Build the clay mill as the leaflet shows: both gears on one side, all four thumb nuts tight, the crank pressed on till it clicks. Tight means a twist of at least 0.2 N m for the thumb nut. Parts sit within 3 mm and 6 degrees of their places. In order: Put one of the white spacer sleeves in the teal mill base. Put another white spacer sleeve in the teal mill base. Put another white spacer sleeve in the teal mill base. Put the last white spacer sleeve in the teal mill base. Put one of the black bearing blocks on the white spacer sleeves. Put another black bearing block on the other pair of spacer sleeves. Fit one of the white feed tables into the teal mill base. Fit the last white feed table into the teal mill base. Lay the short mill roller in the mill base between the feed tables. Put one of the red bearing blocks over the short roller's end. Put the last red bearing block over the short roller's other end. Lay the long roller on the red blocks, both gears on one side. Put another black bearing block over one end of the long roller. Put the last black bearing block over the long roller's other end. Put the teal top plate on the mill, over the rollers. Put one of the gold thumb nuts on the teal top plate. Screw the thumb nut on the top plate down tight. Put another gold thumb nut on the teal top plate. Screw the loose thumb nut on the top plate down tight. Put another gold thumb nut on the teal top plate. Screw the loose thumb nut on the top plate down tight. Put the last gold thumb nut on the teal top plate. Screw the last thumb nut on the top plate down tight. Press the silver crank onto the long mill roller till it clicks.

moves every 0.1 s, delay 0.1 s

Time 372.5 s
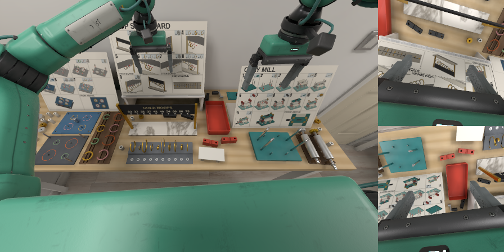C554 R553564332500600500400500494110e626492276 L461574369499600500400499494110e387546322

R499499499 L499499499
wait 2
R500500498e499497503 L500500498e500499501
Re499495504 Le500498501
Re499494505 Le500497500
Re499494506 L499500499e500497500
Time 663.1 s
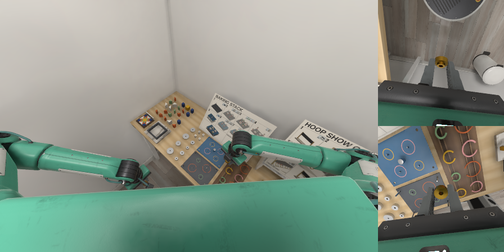C554 R549669311500600500559500419026e637605281 L437682287501600500433501425024e355584287

L503498498 B489473483
B486468480
B484463477
B481459474
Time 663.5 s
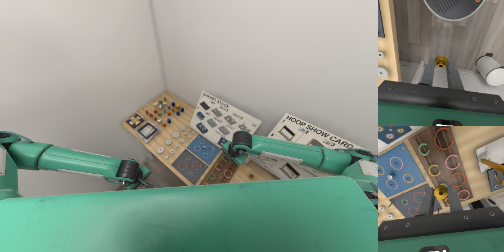C554 R548670311500600500559500419026e636605281 L436681287501600500433501425024e354584287

B479455471
B478451469
B476447467
B474443465
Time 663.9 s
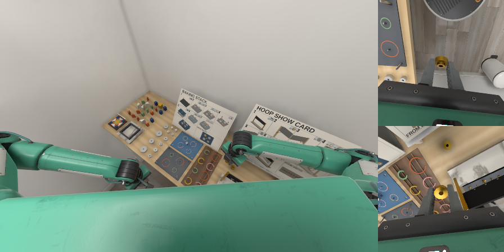C554 R548670311500600500559500419026e636605281 L436681287500600500433501425024e354584288

B473440462
B472438460
B470436459
B469434459
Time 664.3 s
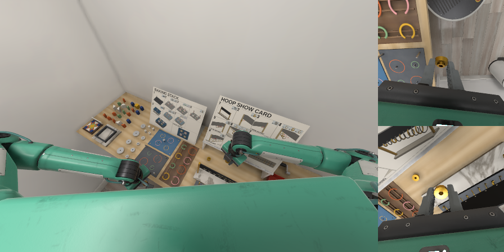C554 R548670311500600500559500419026e631605284 L436681287500600500433501425024e349584286

B469433458
B468432457
B468431456
B468431456
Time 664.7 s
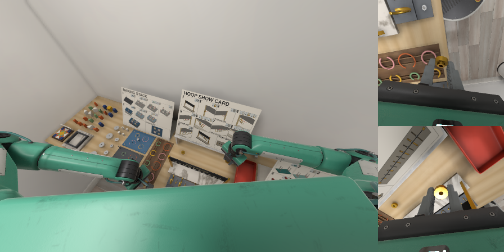C554 R548670311500600500559500419026e636605281 L436681287500600500433501425024e354584287

B469432457
R500499499 B469433458
B469434458
B470436459
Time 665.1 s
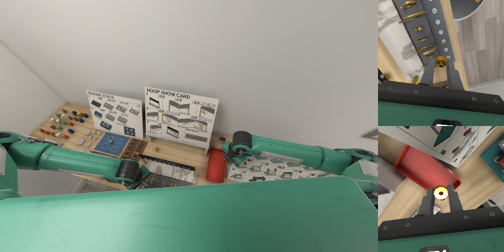C554 R548670311500600500559500419026e636605281 L436681287500600500433500425024e353584287

B471438461
B472440462
B474443464
B476447466
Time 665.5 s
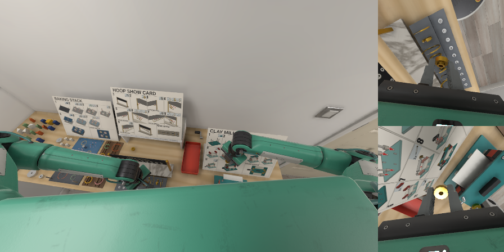C554 R548670312499600500559500419026e635605282 L436681287500600500433500425024e353584288

B478450469
B479454471
B481458474
B484463477
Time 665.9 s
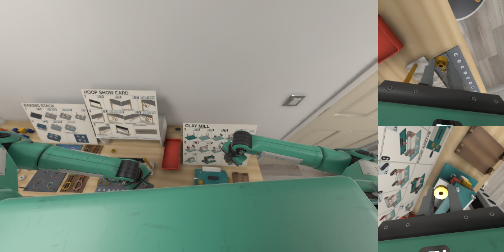C554 R548670312499600500559500419026e635605282 L436681287500600500433500425024e353584288

B486468480
B488474483
B490478486
R498499499500500499500 B493483490
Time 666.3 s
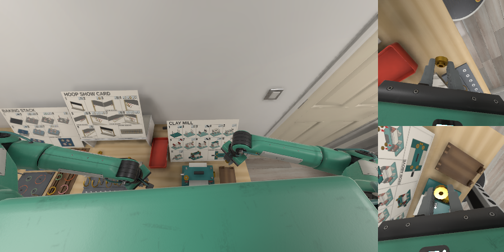C554 R548670312500600500559500419026e635605282 L436681287500600500433500425024e353584288

B496489493
hold
hold
hold
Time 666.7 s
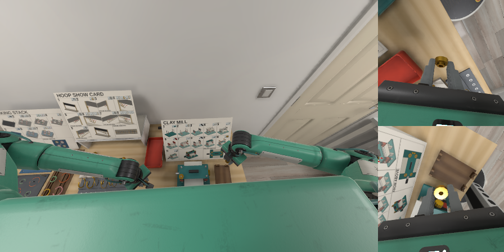C554 R548670312500600500559500419026e635605282 L436681287500600500433500425024e353584288

hold
hold
R501499498
hold
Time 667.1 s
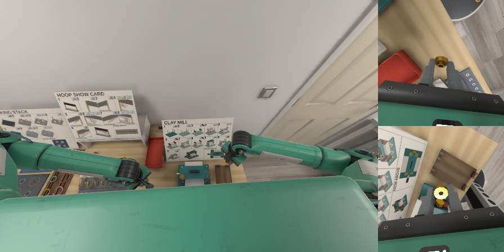C554 R548670312500600500559500419026e636605282 L436681287500600500433501425024e354584288

hold
hold
L506495488493494499500
L514491475485486499500
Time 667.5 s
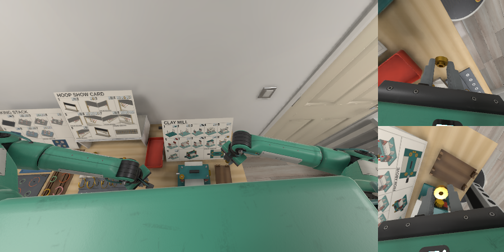C554 R548670312500600500559500419026e636605282 L438680284501600494438496422024e354585288

L521487464478480498500
L525484458473477498500
L527481456471475497500e505507502
L527481456471475497500
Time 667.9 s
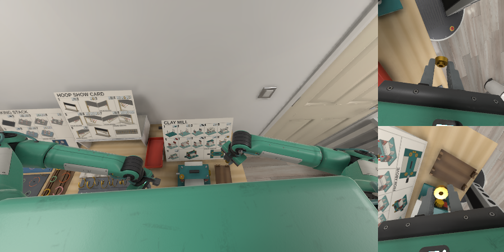C554 R548670312500600500559500419026e635605282 L447675269510592463463469412024e356588290

L527480457471475497500
L528479458471474497500
L528478462470474498500
L527476467470475499500
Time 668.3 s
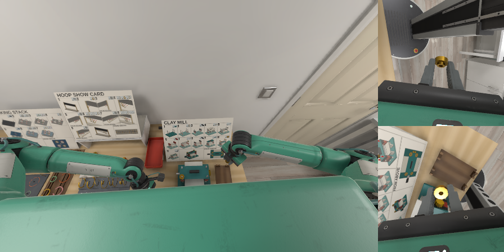C554 R548670312500600500559500419026e636605282 L460665251535566434495430428024e355594285

L526474476469477500500
L525471485468478501500e498510489
L523468494467479502500e499508491
L522466500467481503500
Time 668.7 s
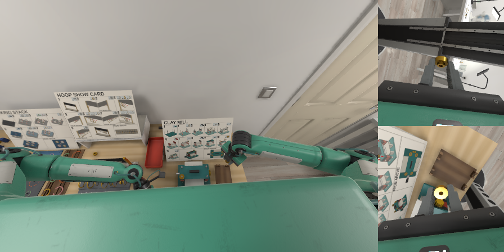C554 R548670312500600500559500419026e635605282 L470652246557533425515406469024e354598280

L521464504466482503500
L521464506466482503500
L521465507466482503500
L521466508466482503500
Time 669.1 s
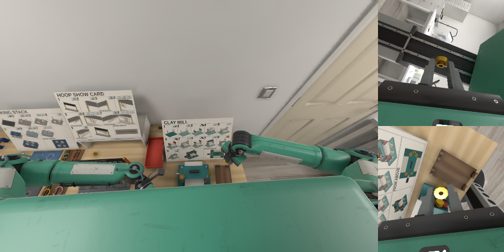C554 R548670312500600500559500419026e635605282 L478639248573504431521404516024e354602274

L518469511465483502500
L514472515465484502500
L510478520464486502500e497508482
L506483524464487501500e498507483
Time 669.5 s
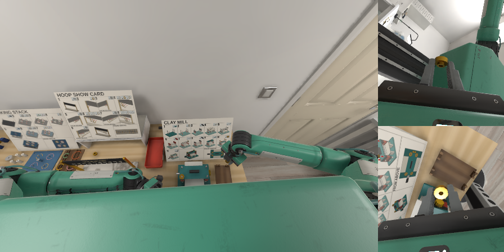C554 R548670312500600500559500419026e636605282 L485626257587475458514431571024e352606266

L501488529463489500500e498507483
L497491532463490499500e498506483
L496494533463490498500e498505484
L495495534462491498500
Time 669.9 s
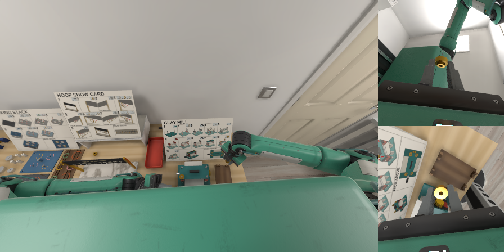C554 R548670312500600500559500419026e636605282 L484623271591459490501478598024e351609259

L495496534462491498500
L495497534463491498500
L493501531463491497500
L490505529463492495500
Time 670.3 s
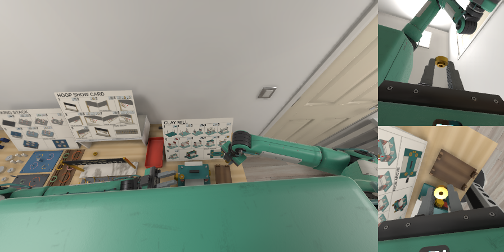C554 R548670312500600500559500419026e635605282 L482623284589459520490526596024e350610253

L488510525463492493500
L485515522463493492500e497500488
L482520518463493490500e497499489
L481524517464493489500e497499489
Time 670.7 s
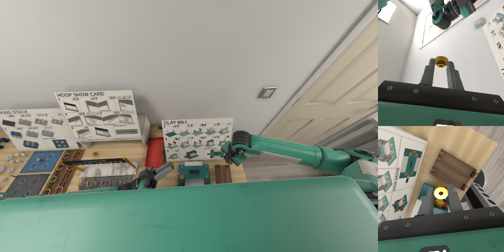C554 R548669312500600500559500419026e635605282 L475630295580471553488578561024e349609247

L480526515464493488500e498498489
L480526514465493488500e497496491
L480527513465492488500e496495492
L480528512464492488500
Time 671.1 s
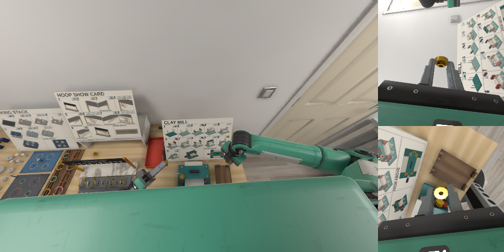C554 R548670312500600500559500419026e636605282 L466642302569490571501599513024e347608243

L480528509464492487500
L481527505466492485500
L481527500467491484500
L481526495468490483500
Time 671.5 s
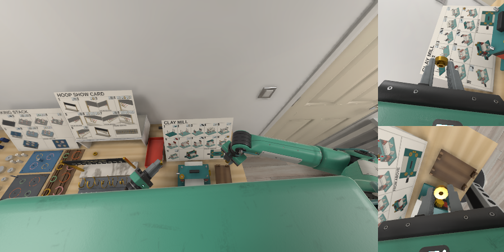C554 R548670312500600500559500419026e636605282 L459653304562511578521593470024e345605240

L482526490468489482500
L483525487469488481500
L484525485470487481500e496492496
L484525484470487481500
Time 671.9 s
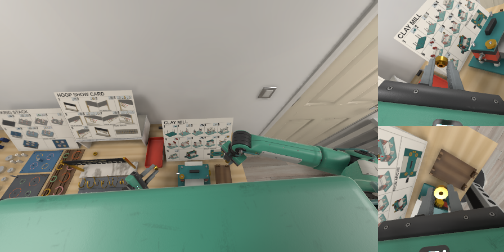C554 R548670312500600500559500419026e636605282 L452664299554531578551561440024e344602237

L484526485469488481500
L485524485471489482500
L491515490482492488500
L496505496
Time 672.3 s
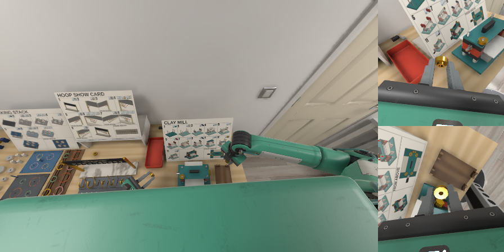C554 R548670312500600500559500419026e636605282 L446674294552547571572520434024e342598235

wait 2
L501499499
hold
L501499499
L502499499
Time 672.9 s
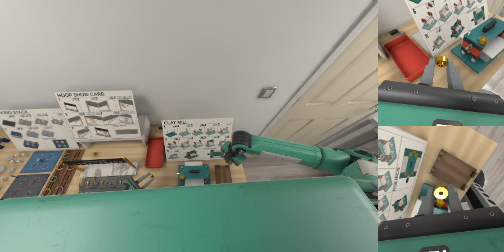C554 R548670312500600500559500419026e636605282 L446674294552547571572521434024e342598235

hold
hold
hold
L495520494490496494500
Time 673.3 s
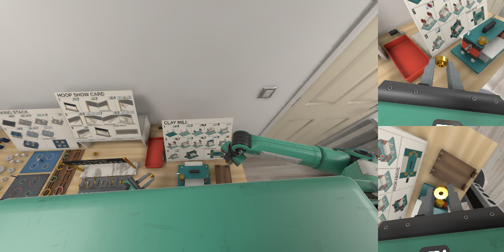C554 R548670312500600500559500419026e635605282 L446674294552547571572521434024e342599235

L490539490481493488500
L492542491485494490500
L497534496
L500520498
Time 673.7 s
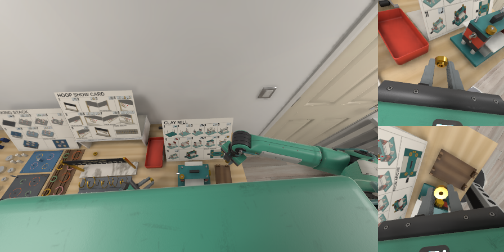C554 R548670312500600500559500419026e636605282 L443691291553553566578500437024e345604234

hold
hold
hold
hold
hold
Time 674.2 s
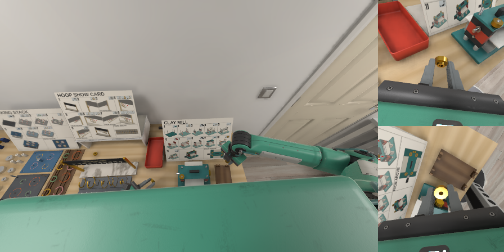C554 R548670312500600500559500419026e636605282 L443692291553553566578500437024e345605234

L500499500
hold
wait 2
L500512499e503507504
L499525499
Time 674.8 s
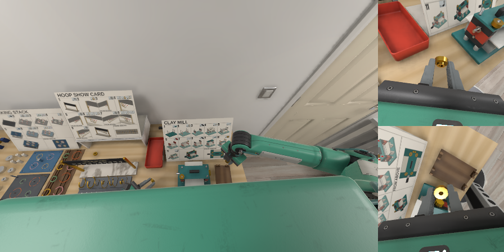C554 R548670312500600500559500419026e635605282 L443693292553553566578500437024e346605235

L500532499
L500532498
L500524498
L500515499
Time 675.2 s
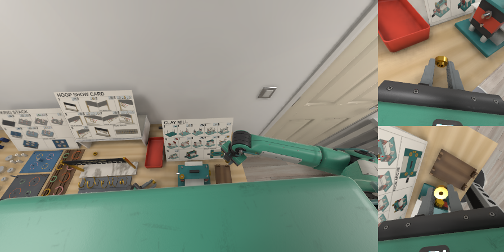C554 R548670312500600500559500419026e636605282 L443705292553553566578500437024e350613235

L500509499
L500507499
hold
hold
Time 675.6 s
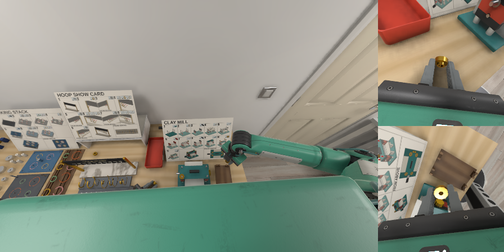C554 R548670312500600500559500419026e636605282 L443708292553553566578500437024e351615235

hold
hold
L500500499499500500520
hold
hold
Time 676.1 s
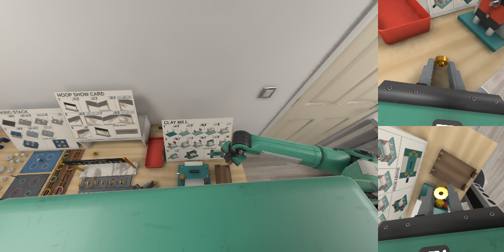C554 R548670312500600500559500419026e635605282 L443709292553553566578499437044e351614235

hold
L500497499
L500485499
L500472499
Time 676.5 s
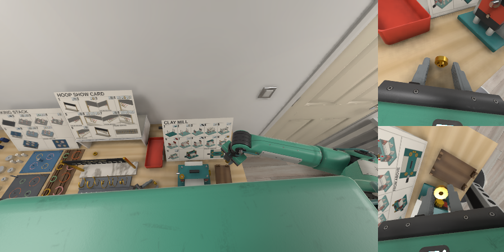C554 R548670312500600500559500419026e636605282 L443706292553553566578499437044e350613235

L500467499
L501470499e489482503
L501482499
L500493500
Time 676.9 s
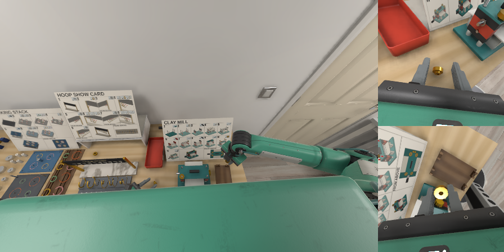C554 R548670312500600500559500419026e636605282 L443695292553553566578500437044e346606235

hold
hold
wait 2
Re500496504
Re501488510
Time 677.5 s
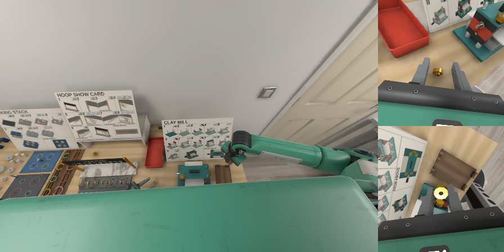C554 R548670312500600500559500419026e636604283 L443695292553553566578499437044e346606235

Re502482515
Re502481516
Re501481516
Re500481516
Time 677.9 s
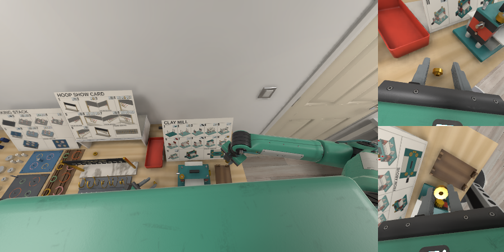C554 R548670312500600500559500419026e636597289 L443695291553553566578499437044e346606235

Re499481516
Re498482515
Re499486511
hold
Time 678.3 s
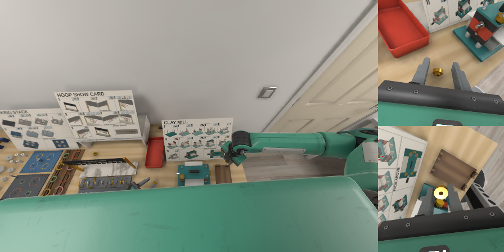C554 R548670312500600500559500419026e636590295 L443695291553553566578499437044e346606235

hold
hold
R496488498500490500500
R491475498500480500500
